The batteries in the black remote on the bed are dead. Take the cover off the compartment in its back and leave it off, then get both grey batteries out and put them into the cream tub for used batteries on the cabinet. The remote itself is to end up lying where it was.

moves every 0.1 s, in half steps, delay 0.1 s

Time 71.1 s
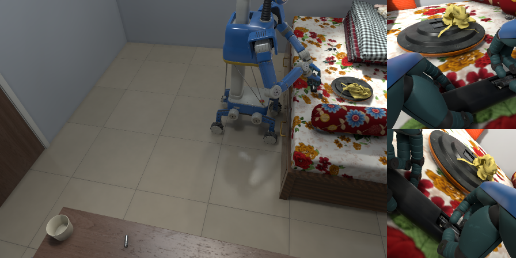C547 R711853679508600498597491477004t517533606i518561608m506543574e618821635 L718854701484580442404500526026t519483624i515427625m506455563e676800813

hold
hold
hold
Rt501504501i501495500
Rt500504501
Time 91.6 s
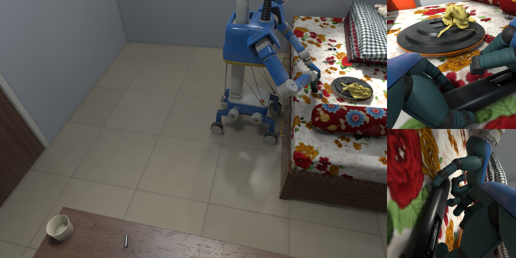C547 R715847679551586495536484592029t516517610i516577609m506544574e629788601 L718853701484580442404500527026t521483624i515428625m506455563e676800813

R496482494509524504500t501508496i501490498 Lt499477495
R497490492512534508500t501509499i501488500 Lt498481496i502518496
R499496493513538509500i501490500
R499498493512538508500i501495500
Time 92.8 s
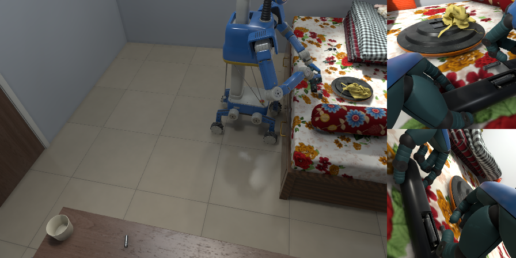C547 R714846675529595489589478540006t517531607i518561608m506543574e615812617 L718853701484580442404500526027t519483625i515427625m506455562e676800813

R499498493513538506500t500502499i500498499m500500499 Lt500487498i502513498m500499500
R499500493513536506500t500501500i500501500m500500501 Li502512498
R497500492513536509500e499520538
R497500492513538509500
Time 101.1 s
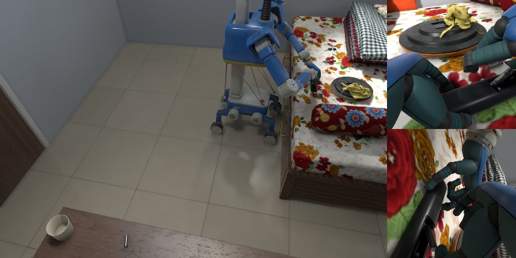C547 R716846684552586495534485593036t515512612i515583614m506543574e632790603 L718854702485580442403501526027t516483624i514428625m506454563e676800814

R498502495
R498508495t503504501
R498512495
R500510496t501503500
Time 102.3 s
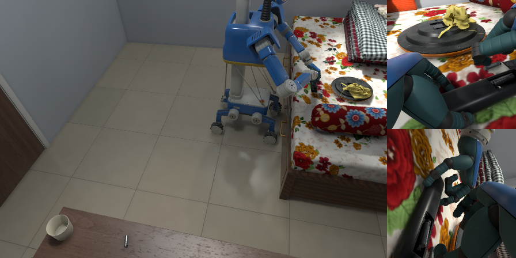C547 R716845680550586494539483591031t516512613i517573608m506543574e629790601 L718854701485579441404501526027t519483624i515428625m506454563e676800813

R499500493513536509500t500505498i501497499m500500499
R499502493513536509500t501505494i501496500m500501500
R497502492513538509500t502512494i501496500m500501500
R497500492514538507500i500495500m500500501
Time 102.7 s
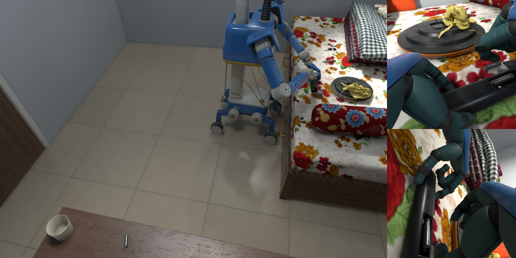C547 R715845678542590491563479575024t516516609i518565608m506544574e621802608 L718854701485579441404501526027t519483624i515428625m506454563e676800813

R497502492514538507500t501509498
R499502493512536508500t501509499
R499502493512536508500t500505499i500497499m500500499
R499502493513538509500t500505498i501492497m500500497e488532537
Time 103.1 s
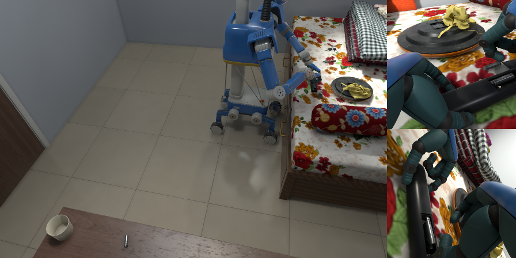C547 R715845677533594489582477553010t517527607i518561608m506543575e616811615 L718854701485579441404501526027t519483624i515428625m506454563e676800813

R500502491513538509500t500503500i500500501m500500499
R499502493512536508500t501503501i500502501m500500501
R497502492512536508500t501502500i500501500m500500501
R497504492513536509500t500502500i499502500m500500501
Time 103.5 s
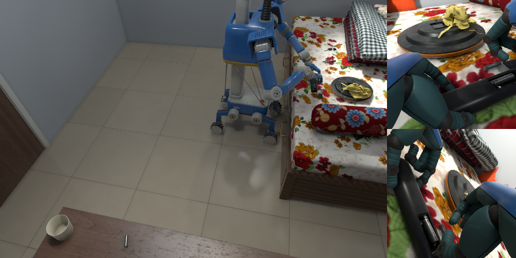C547 R714846675526596491593478530005t517531606i518559608m506543573e614815621 L718854701485579441404501526027t519483624i515428625m506454563e676800813

R498504490513536509500i500501500
R498502490513538509500
R498502490512538508500
R498502490512536508500
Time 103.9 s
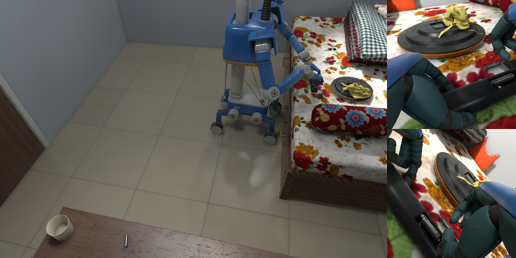C547 R714847673516599495599484499004t518533606i518560608m506543574e613821632 L718854701485579441404501526027t519483624i515428625m506454563e676800813

R499502493510528507500
R500500496506520505500
R499500497504512502500
hold
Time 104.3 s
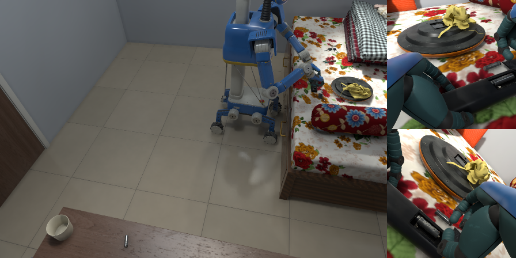C547 R713848672511599498598489482004t517533606i518560608m506543574e613823636 L718854701485579441404501526027t519483624i515428625m506454563e676800813

hold
Lt500472493i504524494
hold
hold
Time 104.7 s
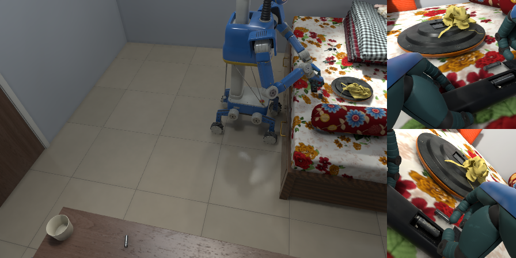C547 R713848672511599499597489479004t517533606i518560608m506543574e613823637 L718854701485579441404501526027t519483624i516428625m506454563e676800813

R499506502501500503500
R497512505500500504500
R496518507499500506500
R497518505
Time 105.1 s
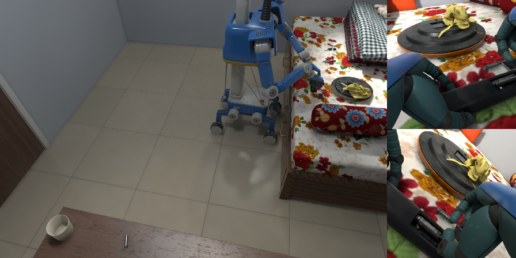C547 R713850673510600499597490479004t517533606i518560608m506543574e614823638 L718854701485579441404501526027t518483624i517428625m506454563e676800813

R498516504501502503500
R497512501
R498510499
hold
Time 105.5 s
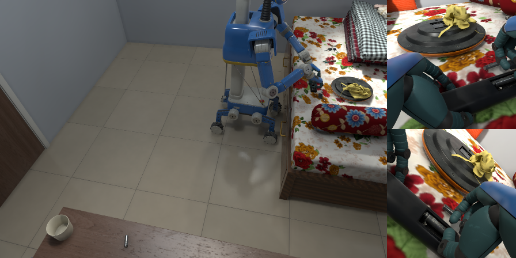C547 R713853674508600499597492478003t517534605i518560608m506543574e613824639 L718854701485579441404501526027t518483624i517427625m506454563e676800813

R500508500t501498502
Rt501498503
hold
hold
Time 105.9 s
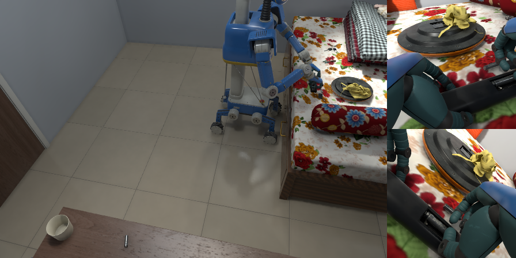C547 R713853674508600499597492478003t517534604i518560608m506543574e613824639 L718854701485579441404501526027t518483624i517427625m506454563e676800813

Rt502497504
Lt502473493i502525493
Rt502497504
Rt502496505
R498506499
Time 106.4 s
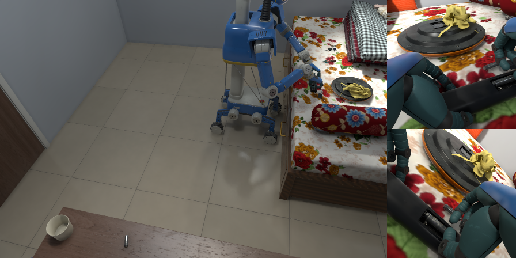C547 R713853674508600499597492478003t517534605i518560608m506543574e614824639 L718854701485579441404501526027t518483624i516427625m506454563e676800813

R499502497500500504500
R501500498501500507500t502493504i499503500
R500500500501500507500t502493504
R497502501502500505500t502493503
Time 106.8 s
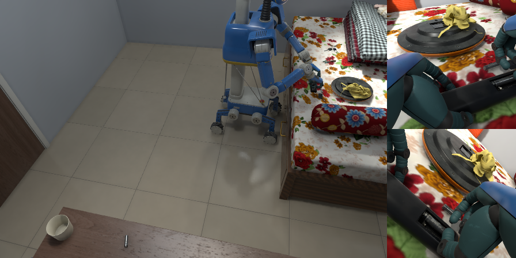C547 R713852673505600499598495478007t518531608i518562608m506543574e615823639 L718854701485579441404501526027t519483624i516427625m506454563e676800813

Rt501497501
Rt500501499
R501502498t499502498
R501504498
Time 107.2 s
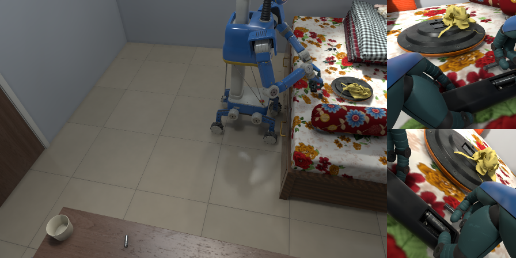C547 R712853674503600500598497478011t519528609i518563608m506543574e615823639 L718854701485579441404501526027t519483624i516427625m506454563e676800813

R498504499t499502498
R498504499t499502498
hold
hold
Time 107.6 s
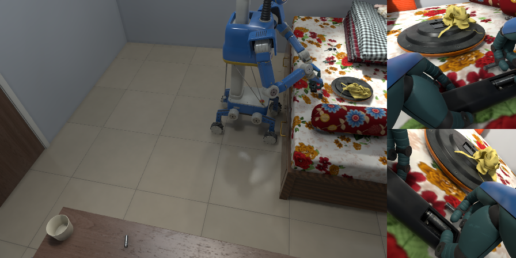C547 R712854674503600500598497478008t518531606i518563608m506543574e615823639 L718854701485579441404501526027t519483624i516427625m506454563e676800813

Lt503473493i502525493
hold
hold
Rt500500501
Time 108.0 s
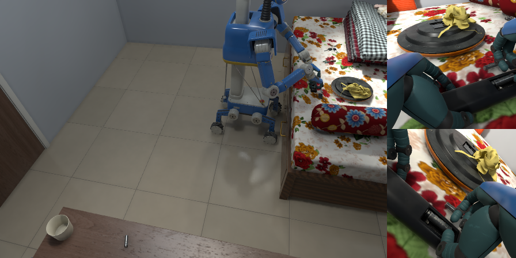C547 R713854673503600500598497478007t518531605i518563608m506543574e615823639 L718854701485579441404501527027t519483624i516427625m506454563e676800813

hold
hold
hold
R501502498t500504500i501495500
hold
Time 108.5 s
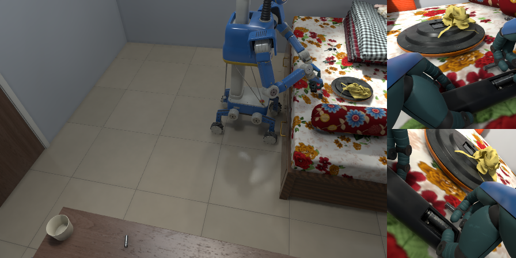C547 R713854673503600500598497478006t518532606i518563608m506543574e615823639 L718854701485579441404501527027t519483624i516427625m506454563e676800813

Ri501495500
R498500499t500500501i500499500
Rt500500499i500498498m500500499
Rt500501498i500496498m500500497
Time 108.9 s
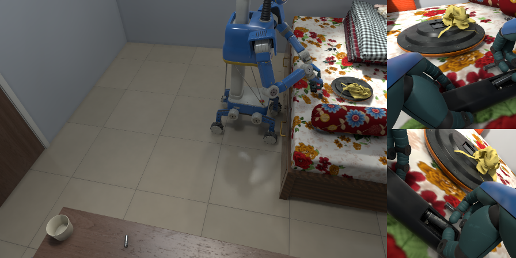C547 R713854673503600500598497478003t518534606i518561608m506543574e615823639 L718854701484579441404501527027t519483624i516427625m506454563e676800813

hold
R497502501t501502499m500500497
Rm500500497
Rm500500497
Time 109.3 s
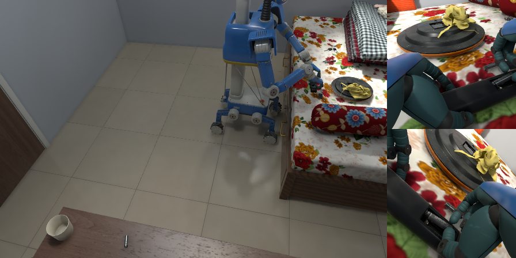C547 R713854673503600500598497478003t518534605i518560608m506543571e615823639 L718854701484579441404501527027t519483624i516427625m506454563e676800813

Rm500500497
Rm500500497
R500498500 L500498500500500500500
Rm500501498
hold
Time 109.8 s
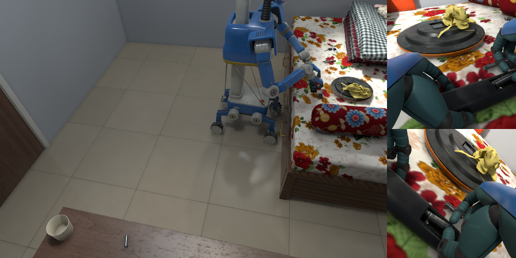C547 R713854673503600500598497478003t518534606i518560607m506544566e615823639 L718854701485579441404501527027t519483624i516427625m506454563e676800814

Rt500503499i501496499m500501499
Rm500500498
Rt500504499m500500498
hold
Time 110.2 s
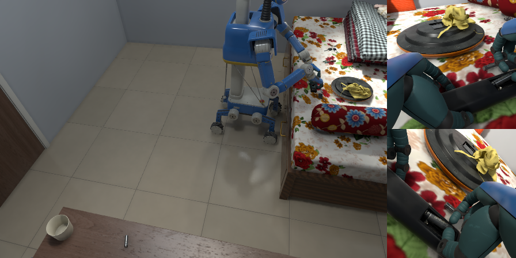C547 R713854673503600500598497478003t518534606i518559608m506545565e615823639 L718854701484579441404501527027t519483624i515427625m506454563e676800814

Rm500501499
Ri500497499
R498500499499500497500
R498498499499500493500t500503499
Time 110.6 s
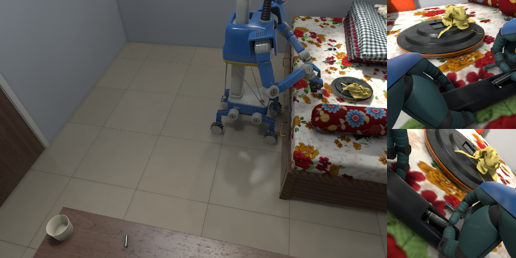C547 R713854673503600500598497478001t518536606i519557607m506545563e615823639 L718854701484579441404501527027t520483624i515427625m506454563e676800814

R498498499497500492500
R496498498497500492500i501496499
R497498501498500490500
R497500501498500490500
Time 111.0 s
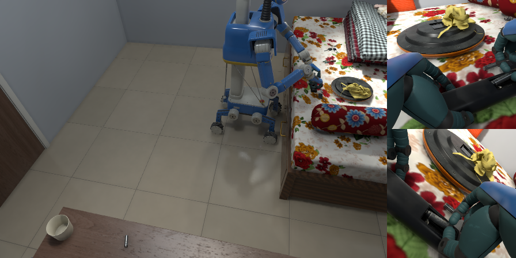C547 R713854673508600498597492478000t518536606i519557607m506545563e613824639 L718854701484579441404501527027t520483624i515427625m506454563e676800814

hold
R498500499
hold
hold
